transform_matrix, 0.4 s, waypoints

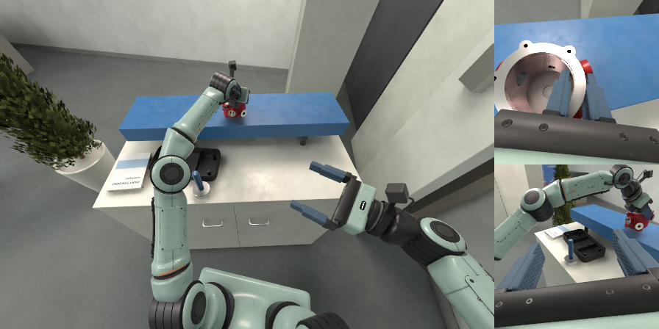R 252 -73 1271, 37 93 -7, 92 -35 20, 94. L 682 170 1185, 75 -9 -65, -11 -99 0, 21. Camera 30 16 1615, 59 12 -80, 20 -98 0
right matrix: -0.157 0.917 0.366 0.252 0.137 -0.346 0.928 -0.073 0.978 0.196 -0.072 1.271; gripper: 0.094
left matrix: 0.648 -0.111 0.754 0.682 -0.069 -0.994 -0.087 0.170 0.759 0.004 -0.651 1.185; gripper: 0.021

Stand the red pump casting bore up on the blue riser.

right matrix: -0.158 0.917 0.365 0.251 0.136 -0.346 0.928 -0.074 0.978 0.197 -0.070 1.271
left matrix: 0.636 -0.147 0.758 0.713 -0.108 -0.989 -0.102 0.177 0.764 -0.017 -0.645 1.158; gripper: 0.000
